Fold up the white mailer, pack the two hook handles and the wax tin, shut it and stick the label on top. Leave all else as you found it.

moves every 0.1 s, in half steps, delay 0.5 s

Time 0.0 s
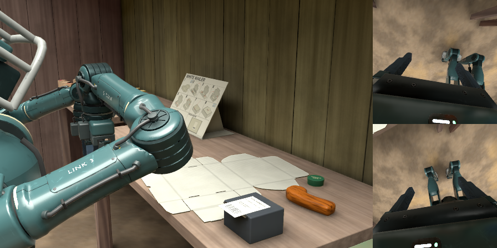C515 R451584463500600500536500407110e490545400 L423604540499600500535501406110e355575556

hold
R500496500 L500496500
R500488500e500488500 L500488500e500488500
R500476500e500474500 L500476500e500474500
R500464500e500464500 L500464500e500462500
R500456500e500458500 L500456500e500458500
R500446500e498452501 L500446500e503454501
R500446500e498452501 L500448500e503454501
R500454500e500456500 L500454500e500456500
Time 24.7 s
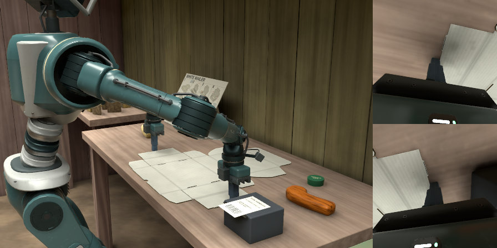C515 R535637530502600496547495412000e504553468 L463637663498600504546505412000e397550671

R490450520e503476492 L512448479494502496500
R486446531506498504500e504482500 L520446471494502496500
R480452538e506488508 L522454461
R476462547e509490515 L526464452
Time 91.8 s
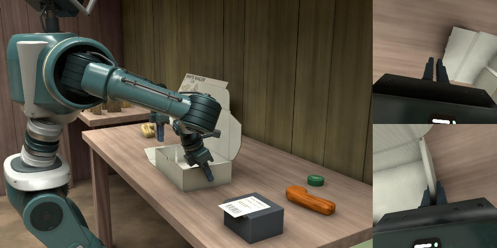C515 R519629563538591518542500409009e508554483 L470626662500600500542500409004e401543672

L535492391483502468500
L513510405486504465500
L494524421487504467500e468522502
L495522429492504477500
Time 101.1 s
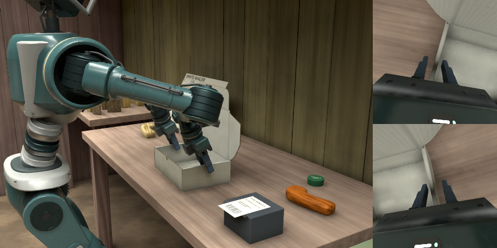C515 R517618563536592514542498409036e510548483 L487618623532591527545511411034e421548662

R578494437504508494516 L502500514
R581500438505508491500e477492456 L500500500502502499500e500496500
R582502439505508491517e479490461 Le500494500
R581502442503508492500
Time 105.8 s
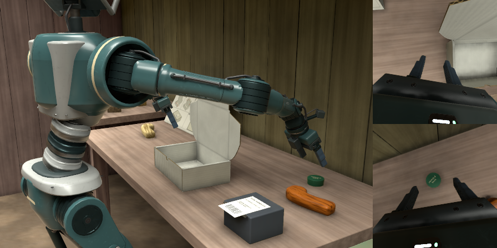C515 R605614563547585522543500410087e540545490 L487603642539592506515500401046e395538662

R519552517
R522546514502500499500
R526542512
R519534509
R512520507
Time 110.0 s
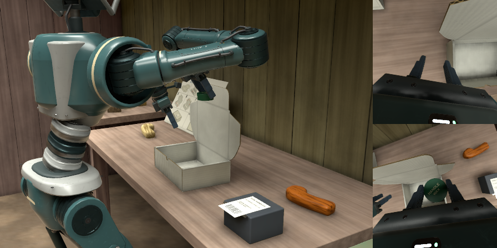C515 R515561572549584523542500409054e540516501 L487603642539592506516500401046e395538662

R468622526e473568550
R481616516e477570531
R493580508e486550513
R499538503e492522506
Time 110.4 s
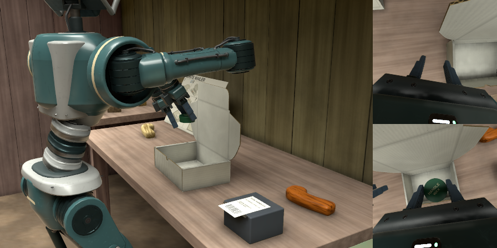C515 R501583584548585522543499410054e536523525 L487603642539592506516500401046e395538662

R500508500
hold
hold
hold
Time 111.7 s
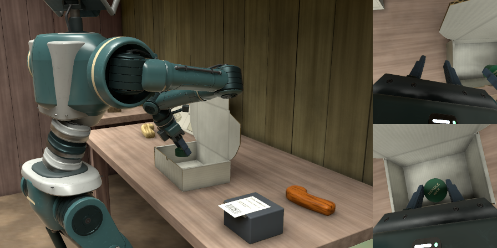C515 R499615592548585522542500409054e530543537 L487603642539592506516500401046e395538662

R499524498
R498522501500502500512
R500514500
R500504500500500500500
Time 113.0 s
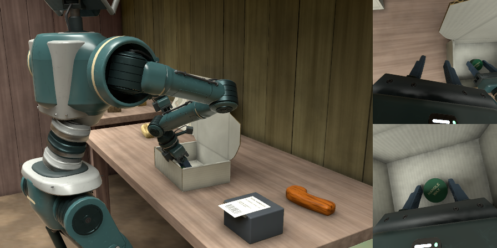C515 R501634593548585522542500409066e526553537 L487603642539592506515500401046e395538662

R561446390502542514500e541468377
R566462381501542515503e530470362
R570472381501542515500e517476348
R574480381502542514500e499484339
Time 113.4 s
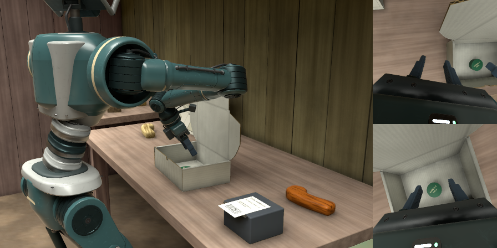C515 R503613589547586519533502406066e532542533 L487603642539592506516500401046e395538662

R579492386502542514500e482488340
R585502394502542514503
R594514409502542514500
R607524423502542514500
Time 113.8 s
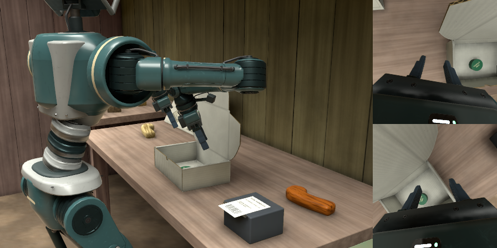C515 R517599564540592505499506400069e541535507 L487603642540592506515500401046e395538662

R619530447501540513500
R625534465501540513504
R626536485502540514500
R629538497502538514500e525504552
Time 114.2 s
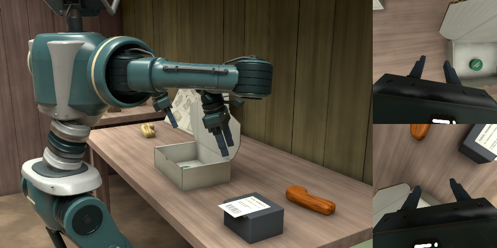C515 R532597543531595498471507404072e537532473 L487603642540592506515500401046e395538662

R628538504502528508500
R618532506501516502500
R575522505
R531510505
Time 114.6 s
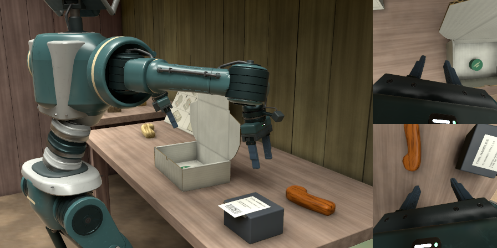C515 R556603530519598492443504418076e533533462 L487603642539592506516500401046e395538662

R509502505
R502502504500500500500
hold
R498500501
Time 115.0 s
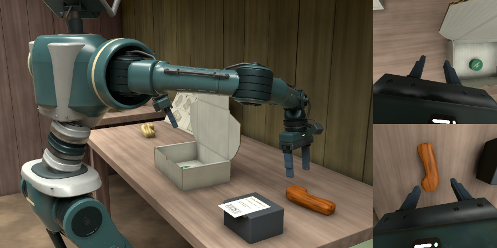C515 R585612529509599490426500432076e538536474 L487603642539592506516500401046e395538662

R501504497
R509528487
R518556476
R516564477
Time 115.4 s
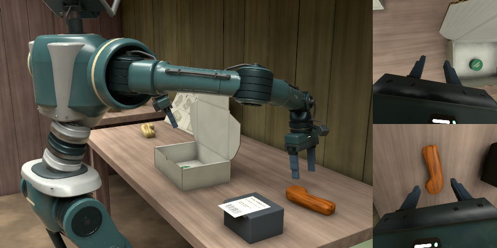C515 R587613529509599490426500432076e538536477 L487603642539592506516500401046e395538662

R512560483
R507554492
R506550495
R505538496
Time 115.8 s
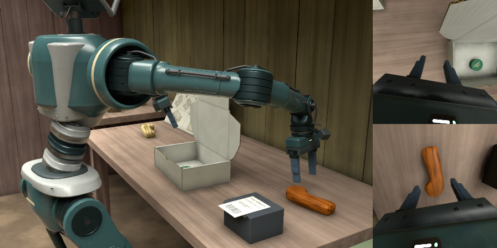C515 R588617527509599490427500432076e538537477 L487603642539592506516500401046e395538662

R503524496
R500510500
R500504500
hold
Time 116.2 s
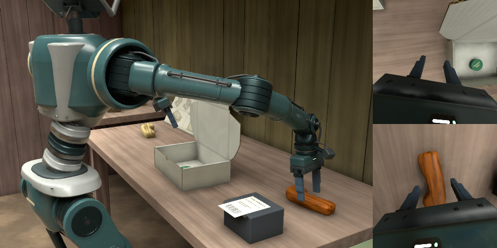C515 R591629524509599490427500432076e538543480 L487603642539592506516500401046e395538662

R500500500500500500460
R500500500500500500460
R500500500500500500460
R500500500500500500464
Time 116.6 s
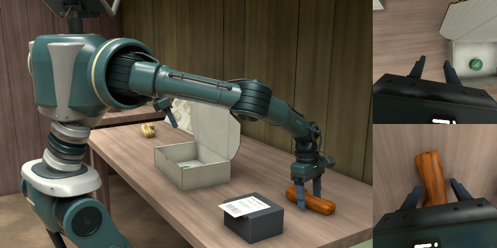C515 R591634524509599490427500432076e538546481 L487603642539592506515500401046e395538662

hold
hold
hold
hold
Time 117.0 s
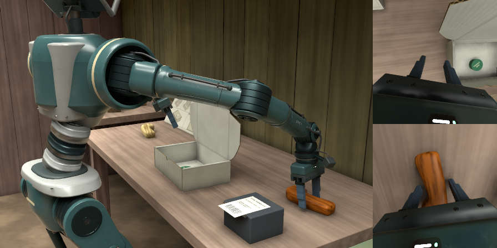C515 R591634524509599490427500432062e538546481 L487603642539592506515500401046e395538662

R495454503500496500500
R483410506500486500500e497452460
R455388508500468500500e488442437
R420394509500452500500e480450425
R395410512500444500500
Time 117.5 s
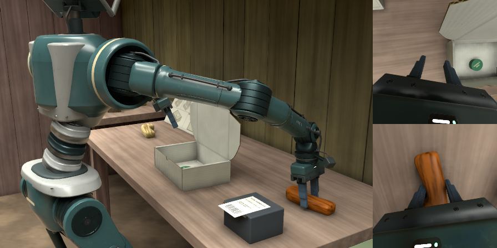C515 R591634524509599490427500432049e538546482 L487603642539592506515500401046e395538662

R382426518500442500500
R376440523500442500500
R370450528499442503500
R368456533499440503500
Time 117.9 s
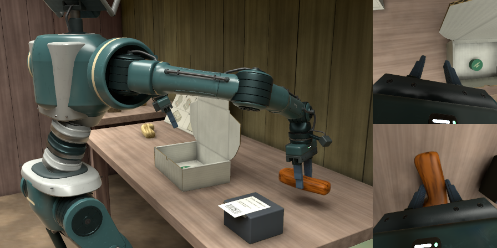C515 R584616525511599491439500421049e537538474 L487603642539592506516500401046e395538662

R368462538500440500500
R371470550500440500500e516490530
R378480564499442503500e532486563 Le498496501
R393496588499442503500e543490597
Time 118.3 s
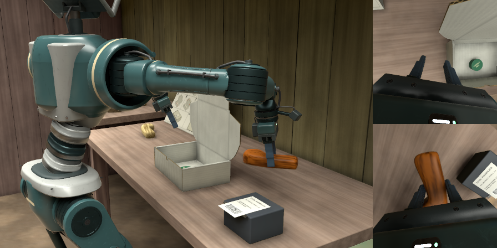C515 R560602529514599497477500403049e532533460 L487603642539592506515500401046e395539662

R412514605501442502500e541504629
R440532621501440502500e533510641
R462546626501440502500e518516637
R476562619500444500500
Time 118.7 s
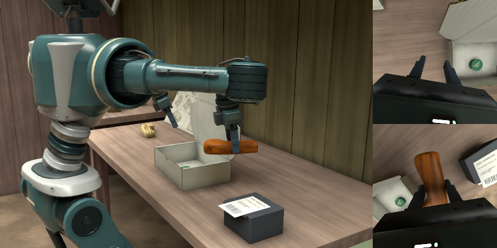C515 R532594539515599503520500402049e532532461 L487603642539592506516500401046e395538662

R483566601502450499500
R488546563503466501500
R496522529503484501500
R500506509
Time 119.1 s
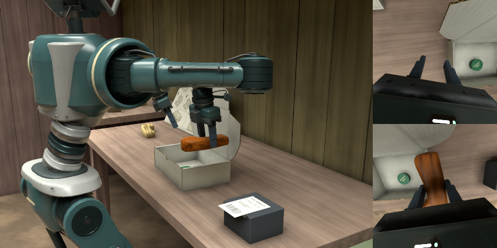C515 R516598562511599508560499420049e540531486 L487603642539592506516500401046e395538662

hold
hold
hold
R497526499
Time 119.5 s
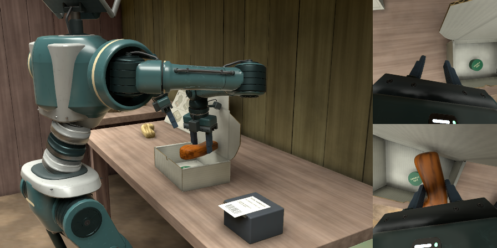C515 R513610579508599511581500441049e541537507 L487603642539592506516500401046e395538662

R497556499500498500500
R497576499
R500576500e492538511
R500566500e493526512
R500546500e494520507
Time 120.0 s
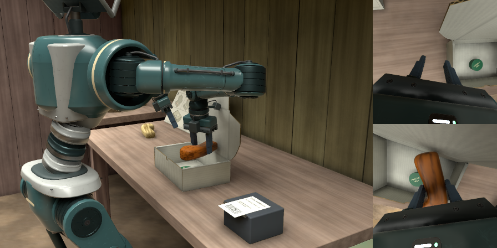C515 R513610580508599511582500442049e541538507 L487603642539592506516500401046e395538662

R497532499e495518504
R499526498500500500512
R500514500
R500504500
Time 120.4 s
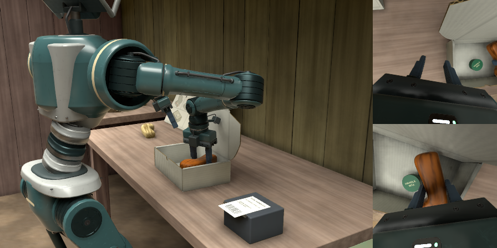C515 R512625580508599511582500443049e539545509 L487603642539592506516500401046e395538662

hold
hold
hold
R500458500 L474498525495476503500
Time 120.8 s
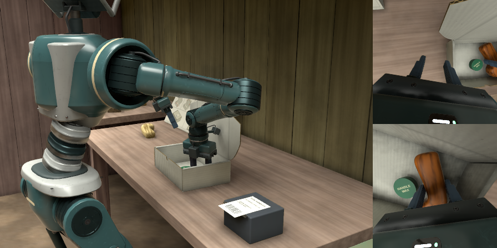C515 R512632579508599511582500443049e538549510 L487603642539592506516500401046e395538662

R501416497 L449496551489452505500
R500388482502496499500e514438469 L436494561486442504500
R502386462502490499491 L436494561486442504510
R515398433504486498500 L438494560486442507500
R529416411505482497485 L438496560486442507513
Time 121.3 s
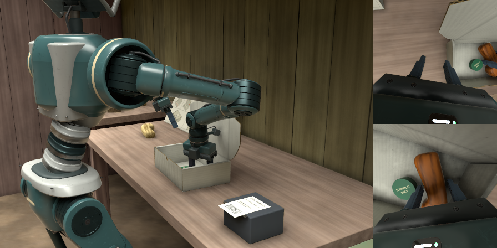C515 R512633579508599511582500443061e538550510 L486603642539592507517500401046e395538662

R553444402507482497500 L439496559487442506500
R570470410505484496500 L439494558487444506508
R551490443501490497500 L439494558486444507500e469488495
R519498480500496500500e493494470 L439494558487444506503
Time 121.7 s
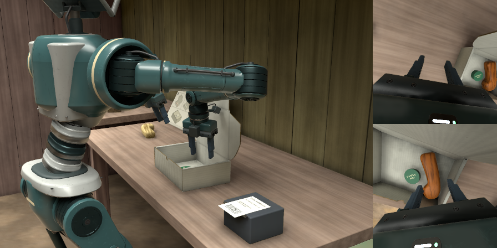C515 R513610574508599514585500447056e541538503 L473602655532594513556492418056e385538662

Re501494497 L442496556487446506500
L446496550489450505500
L464496532493468503500
L484498514496486502500
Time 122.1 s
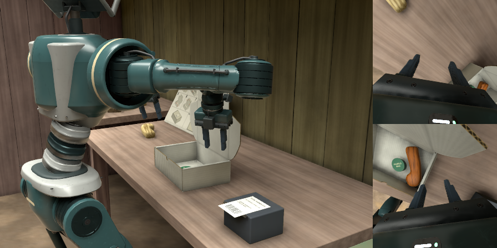C515 R525599555509598519590500457046e538532475 L460601668521597514586489450072e375537661

L496500506
hold
hold
hold
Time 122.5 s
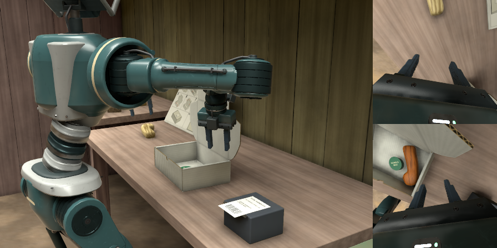C515 R525599554508598519591500458046e537531471 L448600679512599512599490486075e369534660

B499502497
B498507489
B496514478
B494522468
L498500501500498500500 B492528459
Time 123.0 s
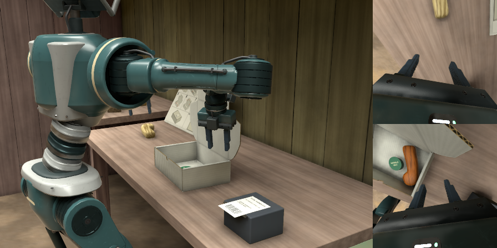C515 R525599554509598519591500458046e537531471 L447600681511599512599490490075e368534659

B491532452
B491533450
B491533449
R500500500 B492532452
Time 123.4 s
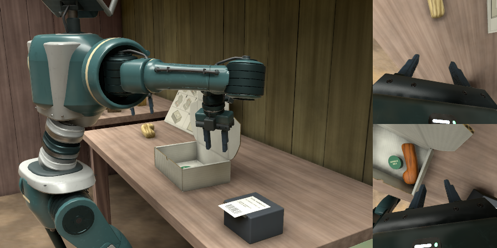C515 R524599552509598518589500455046e532531469 L450600681511599511599490486075e370534663

B493528457
B494523466
B495516475
B498508487
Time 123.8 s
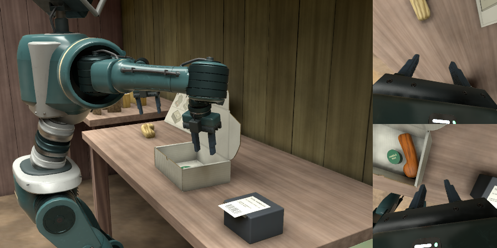C515 R514599545512598517582500443046e511531462 L458600683513599510596490474075e377534675

hold
hold
hold
hold
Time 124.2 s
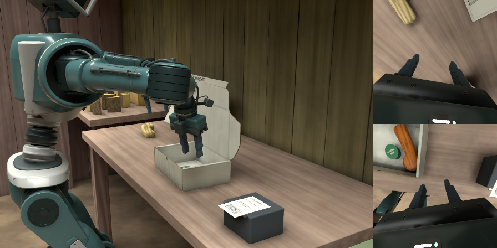C515 R504599540514598515574500433046e491531457 L467600684514599508592490461075e385534687

hold
hold
L481512540497482504500
L460526580494464505500
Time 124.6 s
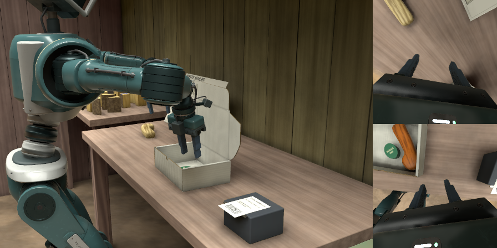C515 R503599539514598515573500431046e488531457 L469600684514599508591490460075e387534689

L451532598490456507500
L451530598490454507500
L452528595493456508500
L452530595493456508500
L455530592492458506500
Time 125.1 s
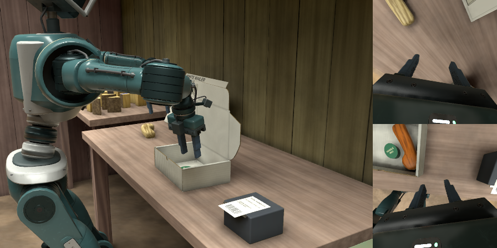C515 R503599539514598515573500432046e488531457 L467600687513599508593491464075e386535689

L460526580494462505500e518504500
L475516554497476504500
L490506525499490503500
L496502506
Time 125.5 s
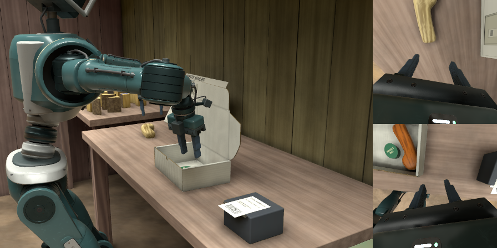C515 R503599539514598515573500432046e488531457 L457607708505600504600495497075e383536689

L498500501
hold
hold
L497532512500494500500
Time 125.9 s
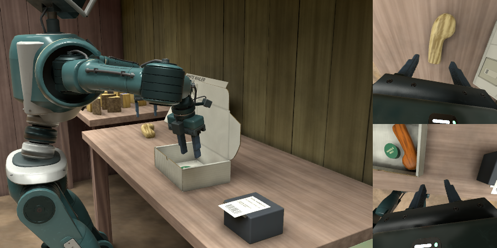C515 R503599539514598515573500432046e488532457 L449612724501600500597499523075e386538689

L494562520500488500500
L495570518500490500500
L498560510
L499554503502498499500
L500550500
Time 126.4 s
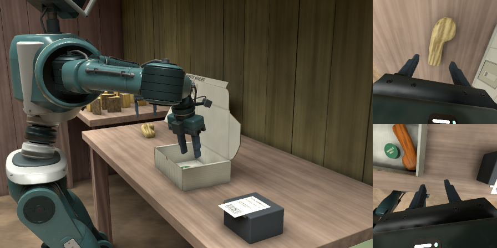C515 R503599539514598515573500432046e488532457 L448613726500600500597500525075e386538689

L501538502
L502526499
L500512500
hold
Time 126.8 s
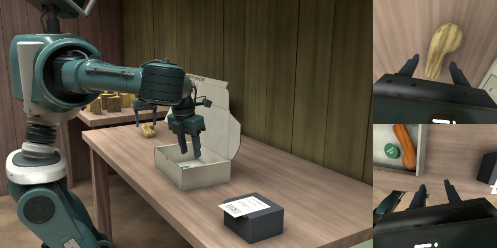C515 R503599539514598515573500432046e488532457 L447626729500600500595500530075e391543688

hold
L502500499500500500460
L500500500500500500460
L500500500500500500461
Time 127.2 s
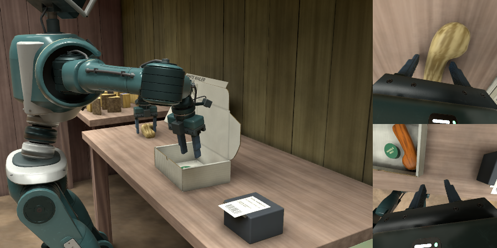C515 R503599539514598515573500432046e488532457 L447634729500600500595500531075e394547687

hold
hold
hold
hold
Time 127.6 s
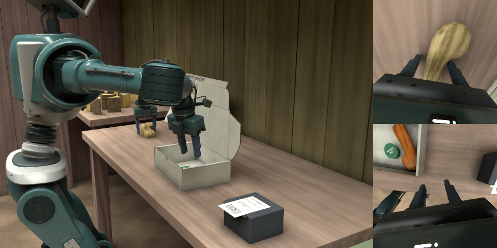C515 R503599539514598515573500432046e488532457 L447635729500600500595500531066e394548686

hold
L499456498500504500500
L503414492500510500500
L510392464500524500500e457446511
L518400430500538500500
L526420404500546500500
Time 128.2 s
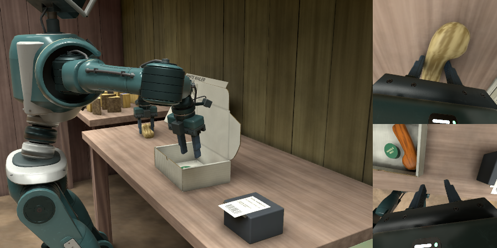C515 R503599539514598515573500432046e488532457 L447635729500600500595500531049e394548686

L530440391500546500500
L535454382500548500500
L538460378500548500500
L538466374498548501500e522492501
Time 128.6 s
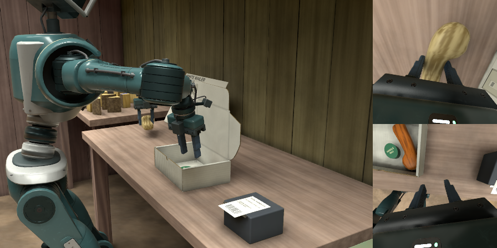C515 R503599539514598515573500432046e488532457 L448623728500600500597500526049e388541688

L539468376498546501500e531488501
L539472376500548500500
L538474374500548500500
L539476376500546500500
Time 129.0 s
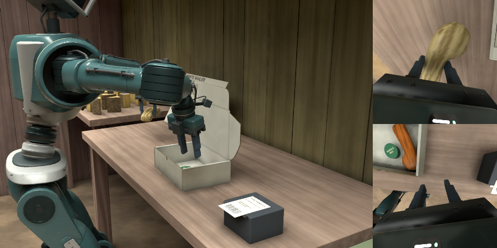C515 R503599539514598515573500432046e488532457 L454607704500600501599500488049e382536689

L541478375500548500500
L543482376500548500500e586492482
L548486376498548501500
L551494379498546501500
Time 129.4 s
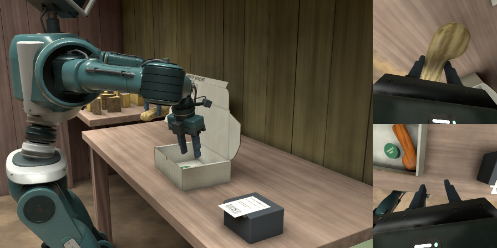C515 R503599539514598515573500432046e488531457 L462600677500600500589500455049e389534689

L557504382499546498500
L566522392499546498500
L573540402499546498500e596516433
L568560419500546500500
